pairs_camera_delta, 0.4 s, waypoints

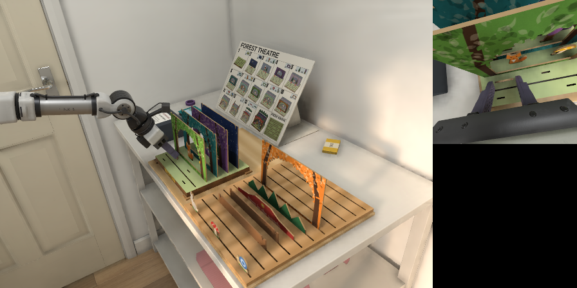R -143 22 1041, 52 58 63, 50 39 -77, 43. Base. Camera 591, -9 -86 -50

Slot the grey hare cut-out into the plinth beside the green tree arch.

position x=-1 y=+5 z=-77 rotation rx=-0.1 ry=+0.0 rz=+0.0 | base forward=+0 left=+0 turn_left=+0.0
